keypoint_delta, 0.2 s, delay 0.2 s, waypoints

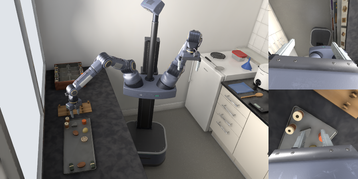R -391 1161 1361, 0 100 1, 65 -1 76, 44. L 394 731 1367, 0 100 0, -100 0 2, 110. Base. Camera 1248, 3 56 83, 100 -5 0

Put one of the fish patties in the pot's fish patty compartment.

R524518381493499506507501490 L500500501500499500500500500 B500500500
